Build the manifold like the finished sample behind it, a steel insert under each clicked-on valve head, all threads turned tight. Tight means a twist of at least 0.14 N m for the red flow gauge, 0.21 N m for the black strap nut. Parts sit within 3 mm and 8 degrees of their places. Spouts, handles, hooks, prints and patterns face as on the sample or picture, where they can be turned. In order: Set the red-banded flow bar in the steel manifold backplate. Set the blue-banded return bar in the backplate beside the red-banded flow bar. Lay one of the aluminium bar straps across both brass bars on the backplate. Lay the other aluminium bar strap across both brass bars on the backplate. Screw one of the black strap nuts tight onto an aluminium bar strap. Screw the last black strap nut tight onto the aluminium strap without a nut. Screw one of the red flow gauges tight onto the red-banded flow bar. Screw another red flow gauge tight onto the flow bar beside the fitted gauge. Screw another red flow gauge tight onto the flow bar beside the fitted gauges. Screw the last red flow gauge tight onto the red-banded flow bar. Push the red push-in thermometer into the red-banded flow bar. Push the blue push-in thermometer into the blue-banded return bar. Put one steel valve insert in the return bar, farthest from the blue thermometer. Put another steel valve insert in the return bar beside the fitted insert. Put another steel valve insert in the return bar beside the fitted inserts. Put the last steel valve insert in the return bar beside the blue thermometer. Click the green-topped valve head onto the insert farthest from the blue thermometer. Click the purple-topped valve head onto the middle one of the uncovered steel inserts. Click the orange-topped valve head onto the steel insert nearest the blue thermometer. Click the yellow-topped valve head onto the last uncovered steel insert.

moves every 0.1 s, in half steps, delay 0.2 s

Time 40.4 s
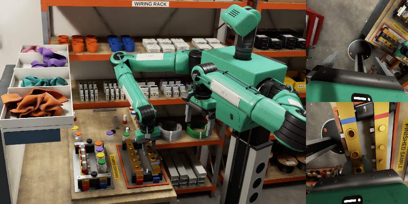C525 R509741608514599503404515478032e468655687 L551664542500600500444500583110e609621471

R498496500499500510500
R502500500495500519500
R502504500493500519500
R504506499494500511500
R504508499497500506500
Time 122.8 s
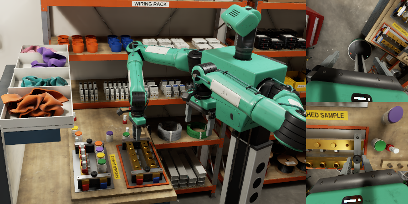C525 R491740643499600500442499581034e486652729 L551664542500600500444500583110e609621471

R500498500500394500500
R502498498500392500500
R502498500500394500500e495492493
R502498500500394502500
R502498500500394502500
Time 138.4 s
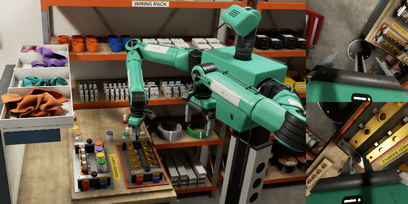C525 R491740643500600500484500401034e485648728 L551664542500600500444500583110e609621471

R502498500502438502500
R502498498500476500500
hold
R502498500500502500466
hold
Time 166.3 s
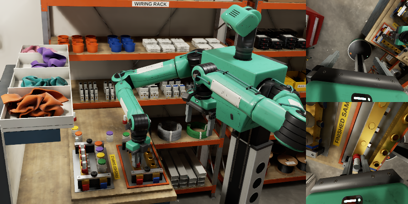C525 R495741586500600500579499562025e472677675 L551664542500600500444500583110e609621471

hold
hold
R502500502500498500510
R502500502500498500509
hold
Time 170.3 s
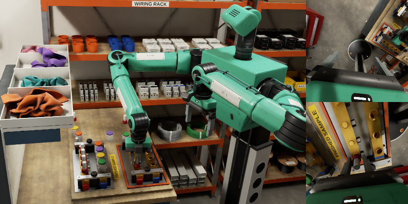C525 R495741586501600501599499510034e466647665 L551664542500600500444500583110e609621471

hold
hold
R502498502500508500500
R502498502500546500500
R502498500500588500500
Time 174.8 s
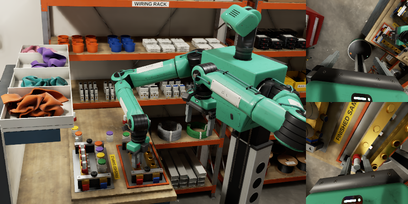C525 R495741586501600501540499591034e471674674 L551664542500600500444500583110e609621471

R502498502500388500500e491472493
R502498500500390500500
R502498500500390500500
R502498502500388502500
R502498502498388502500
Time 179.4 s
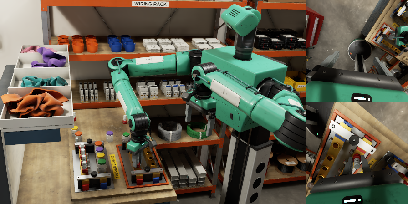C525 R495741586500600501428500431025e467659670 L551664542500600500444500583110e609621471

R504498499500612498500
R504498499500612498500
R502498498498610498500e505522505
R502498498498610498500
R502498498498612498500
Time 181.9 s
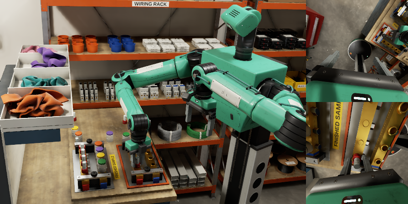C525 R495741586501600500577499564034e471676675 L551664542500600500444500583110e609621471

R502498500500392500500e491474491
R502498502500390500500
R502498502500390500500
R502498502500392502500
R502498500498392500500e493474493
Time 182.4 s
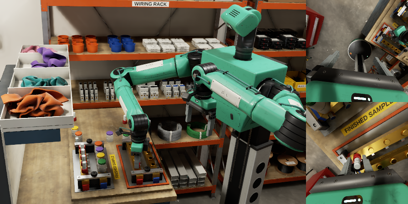C525 R495741586501600501502499600034e470671674 L551664542500600500444500583110e609621471

R502498500498392500500
R500498502500392500500
R502498502500392502500
R502498502500392502500
R502498500498392500500e495478491
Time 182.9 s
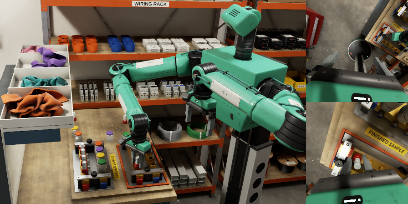C525 R495741586501600501411500546034e468664672 L551664542500600500444500583110e609621471

R502498500500390500500
R500498502500392500500
R502498502500392500500
R502498502500392500500e495476493
R502498500498392500500
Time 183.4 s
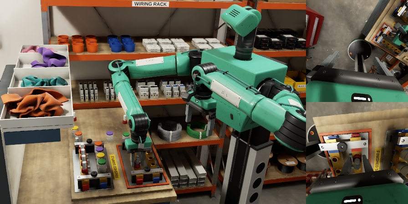C525 R495741586501600501413501450034e467659670 L551664542500600500444500583110e609621471

R502498500500392500500
R502500500500390500500
R502498502500392502500
R502498502498392502500e497478491
R502498502500390500500
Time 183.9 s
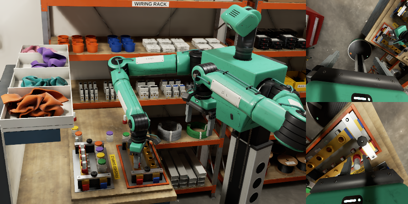C525 R495741586501600501496501400034e466654668 L551664542500600500444500583110e609621471

R502498500500392500500
R502498500500392500500
R502498502500400500500
R502498502500436500500
R502498502500476500500
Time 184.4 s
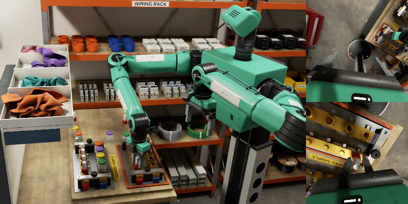C525 R495741586501600500582500442034e466650666 L551664542500600500444500583110e609622471

hold
R502498500500500500466
hold
R502500500
hold
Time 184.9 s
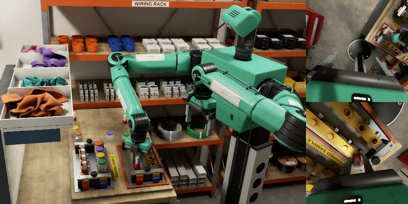C525 R495741586501600501591499459026e466649666 L551664542500600500444500583110e609622471

R502500500500508500500
R502500500500544500500e500502500
R502500500500584500500
R502500500500602500500
R502500500500604500500
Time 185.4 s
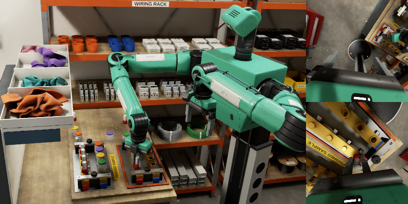C525 R495741586501600501580500440025e466650666 L551664542500600500444500583110e609621471

R502500500500606500500
R502500500500608500500e501516504
R502500500500608500500
R502500500500606500500
R502500500500606498500
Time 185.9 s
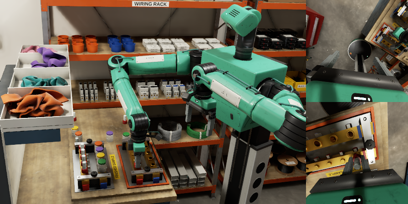C525 R495741586500600500495500400025e466655669 L551664542500600500444500583110e609621471

R502500500500608498500e502514502
R502500500500608498500
R502500500500606498500
R502500500500606498500
R502500500500606498500
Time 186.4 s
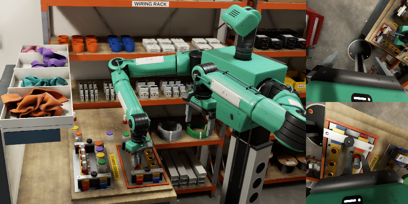C525 R495741586500600500414500449025e467659670 L551664542500600500444500583110e609621471

R502498500500606498500
R502498500500606498500e503516505
R502498500500606498500
R502498500498606498500
R502498500498606498500
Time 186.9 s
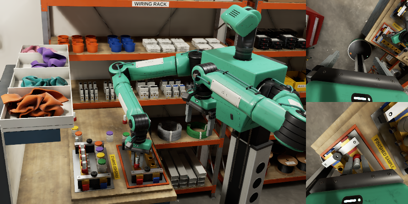C525 R495741586500600501410499543025e468665672 L551664542500600500444500583110e609621471

R502498500498608498500
R504498501498606498500e505520505
R502498500498606498500
R502498500498608498500
R502498500498608500500
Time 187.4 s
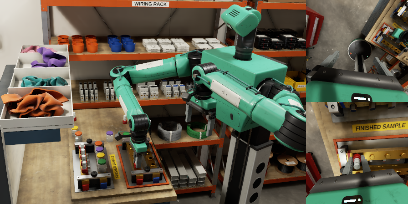C525 R495741586500600501485499599025e470671673 L551664542500600500444500583110e609621471

R502498498500610500500e508522503
R504500499500602500500
R502500500500566500500
R502500500500526500500
R500500502500506500500
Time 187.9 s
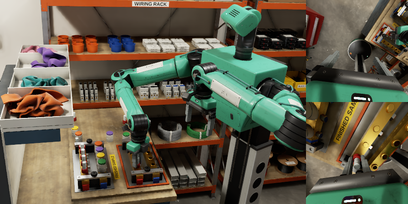C525 R495741586501600501565499576026e471676675 L551664542500600500444500583110e609621471

hold
R502500500500502500510
R502500500500502500509
hold
hold
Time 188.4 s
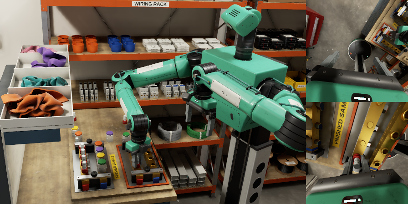C525 R495741586501600501573499568035e472677675 L551664542500600500444500583110e609621471

R502498502
hold
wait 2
R502478500
R502454502
R501428506500498502500
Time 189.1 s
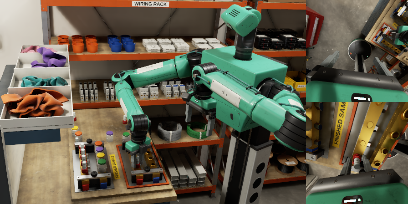C525 R495741586501600501574499568034e472677675 L551664542500600500444500583110e609621471

R500416514500496502508e487456508
R494436538500490502500
R490464563500482500500
R487490587500474500500
R483502601500470500500
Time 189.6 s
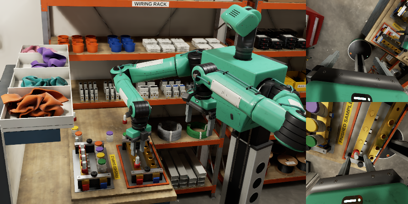C525 R494724591499600500570500572042e470667683 L551664542500600501444499583110e609621471

R482508606502468500500
R482510606502468500500
R484510605500470500500
R484510607500468500500e546466608
R482510606502468500500e551464603
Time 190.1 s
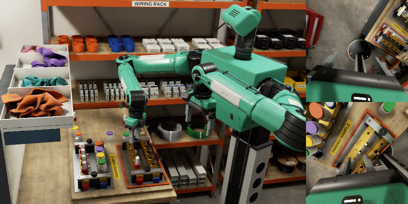C525 R489726618500600500547500588042e477662712 L551664542500600500444500583110e609621471

R482510606502468500500e558466596
R484512605500468500500e564462588
R482510605500468500500
R482508605500468502500
R484510605502468502500
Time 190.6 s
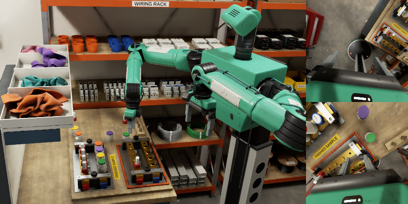C525 R484729646500600500519500598042e494651739 L551664542500600500444500583110e609621471

R482510605502468500500
R482510605502468500500
R482510605500468500500
R484510605500468500500
R482508605502468502500
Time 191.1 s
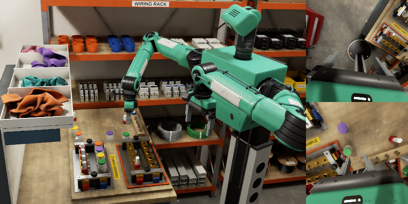C525 R479732675500600500490500599042e514640755 L551664542500600500444500583110e609622471

R483508603502468502500e555472524
R485508599500470500500e550478520
R486510591500472500500
R490512565502478500500
R494512538502488500500
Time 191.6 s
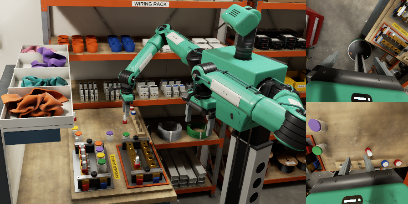C525 R474735703500600500462500593042e529632762 L551664542500600500444500583110e609621471

R500506516500496500500
hold
hold
R502498498
R502500498500498502500
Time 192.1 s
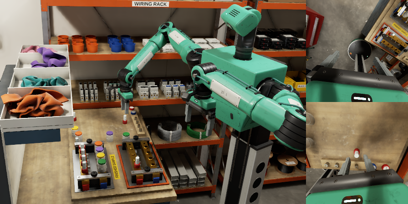C525 R473737710500600500455500589042e531631762 L551664542500600500444500583110e609622471

R504508499500494502500
R506520499500490500500
R506538499500488500500
R506550501500490500500
R504552501
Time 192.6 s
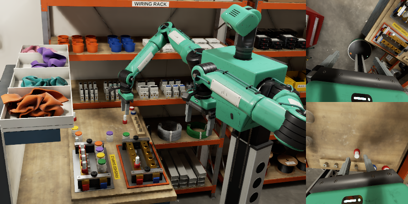C525 R473740710500600500450500587042e528632761 L551664542500600500444500583110e609621471

R504544501
R502532498
R504520499
R502508498
hold
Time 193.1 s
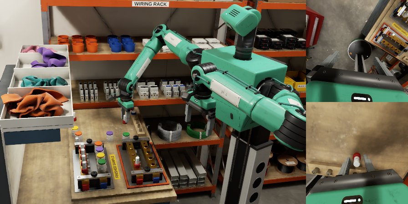C525 R474753710500600500447500585042e522635759 L551664542500600500444500583110e609621471

R502498500
R502498500500500500460
R502498500500500500460
R502496498500500500462
hold
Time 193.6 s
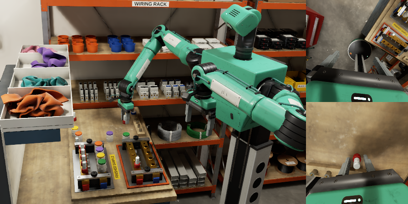C525 R474753710500600500447500585028e522635759 L551664542500600500444500583110e609621471

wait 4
R504498499
hold
hold
hold
R502478498
R502454498
R503428496502498502500e538482516
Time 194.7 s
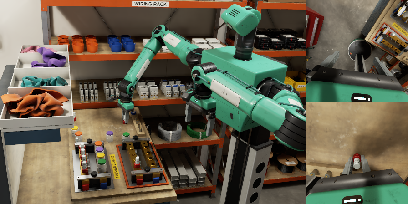C525 R474753710500600500447500585025e522635759 L551664542500600500444500583110e609621471

R505412491e544484517
R509420465500492500500e525492510
R513442437500484498500e494506499
R517468414500478498500e469520491
R517482401500476500500
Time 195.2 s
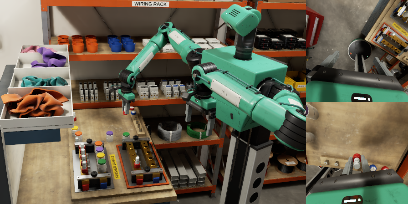C525 R474736707499600500445499584025e530631762 L551664542500600500444500583110e609621471

R520488396500474500500
R521488398500474500500
R522486396500474500500
R522486394500474500500
R520486394498474500500
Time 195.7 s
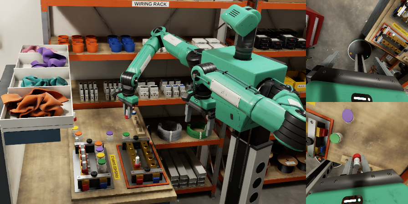C525 R479730678500600501426499567025e514641755 L551664542500600500444500583110e609622471

R519488398498474500500
R520486396500474500500
R521486398500474500500e421540417
R521486398500474502500
R522486396500474502500
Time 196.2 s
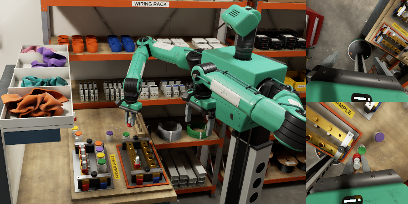C525 R484727650500600501412500548025e493652738 L551664542500600500444500583110e609621471

R520488396500474500500
R519488398498474500500
R519488398498474500500
R521486398500474500500e452516388
R519490400500476500500
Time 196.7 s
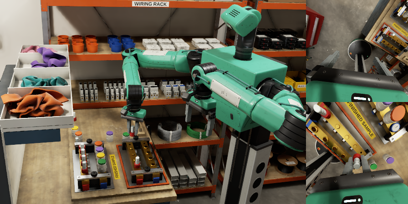C525 R488725625500600500404500527025e479660717 L551664542500600500444500583110e609621471

R518498406500478502500
R514522431500482502500
R510544459498488500500
R505550482
R503542496
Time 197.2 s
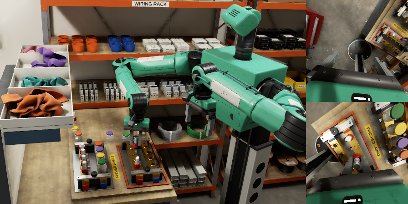C525 R492725600499600501400499506025e470665690 L551664542500600500444500583110e609621471

R502524502
hold
hold
hold
hold
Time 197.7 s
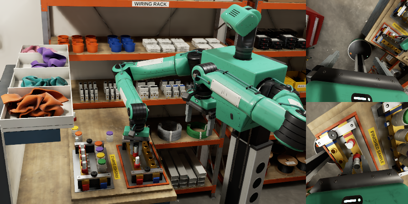C525 R492734598500600500400500504025e471669688 L551664542500600500444500583110e609621471

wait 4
R500498502
hold
R502500502
hold
hold
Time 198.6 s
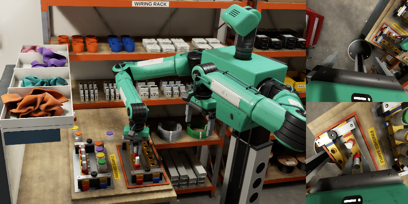C525 R492734598500600500400500504025e471669688 L551664542500600500444500583110e609621471

R502508500502500500500
R500520500
R500524500
R502520500
R502514502
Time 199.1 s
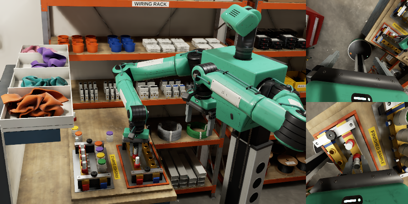C525 R492738598500600501400500504025e471671687 L551664542500600500444500583110e609621471

R502510502
R502506500
hold
R502504500498500498500
hold
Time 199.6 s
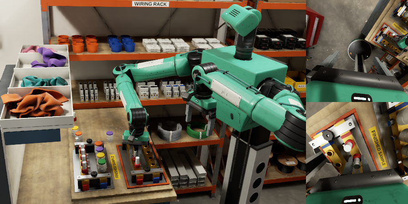C525 R492740598500600501400500504025e472672687 L551664542500600500444500583110e609621471

hold
R502500500500540500500
R502500500500580500500e504514499
R502500500500596500500
R502500500500598500500
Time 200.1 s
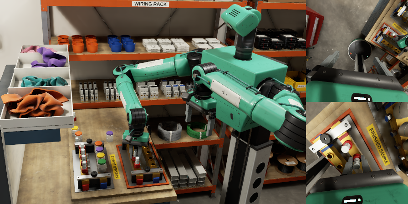C525 R492740598500600501405500532025e472674688 L551664542500600500444500583110e609621471

R502500500500600500500
R502500500500602498500e506518501
R502500500500600498500
R502500500500598500500
R502500500500600500500
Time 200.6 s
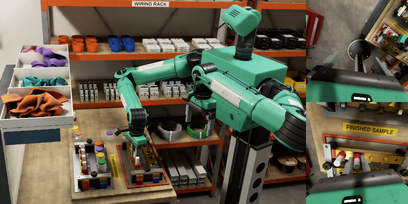C525 R492740598500600501458499591025e474678689 L551664542500600500444500583110e609621471

R502500500498602500500
R502500500500600500500e510520501
R502500502500598500500
R502500502498600500500
R502500502500592500500
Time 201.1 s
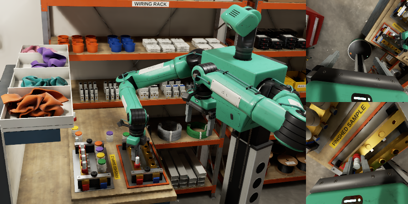C525 R492740598500600501547499588025e476684689 L551664542500600500444500583110e609621471

R502500502500558500500
hold
hold
R502500502500500500500
hold
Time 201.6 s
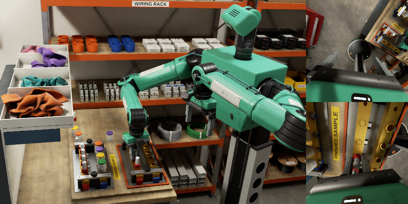C525 R492740598500600501585499552025e479688690 L551664542500600500444500583110e609621471

R502500502500500500510
R502500502500500500509
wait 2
R502498500500492500500
R502498500500454500500
R502498500500412500500e484474496
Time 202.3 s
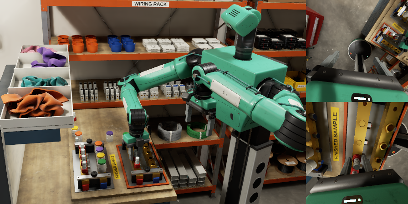C525 R492741598500600501586499552034e479688690 L551664542500600500444500583110e609621471

R502498500500392500500
R500498500500390500500
R500498502500390500500
R502498502498390500500
R504498501498388500500e488472496
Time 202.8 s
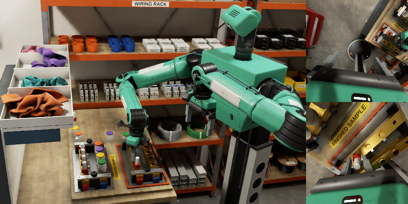C525 R492741598501600501519499598034e475682689 L551664542500600500444500583110e609621471

R502498500500390502500
R500498500500388502500
R502498500500388500500
R502498500500388500500
R504498501500390500500
